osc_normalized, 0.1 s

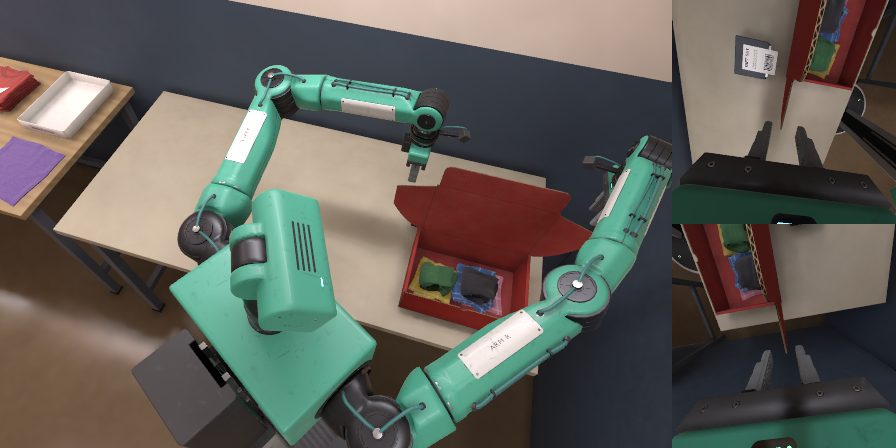R 818 -281 1184, 0 2 -100, 87 50 0, 34. L 593 112 1183, -1 0 -100, -87 -50 1, 35. Base. Camera -42 -256 2019, 38 39 -84, 73 -68 1

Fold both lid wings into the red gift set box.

[0.009, -0.017, -0.056, 0.000, 0.000, 0.000, 0.56, -0.009, 0.012, -0.056, 0.000, 0.000, 0.000, 0.57, 0.000, 0.000, 0.000]
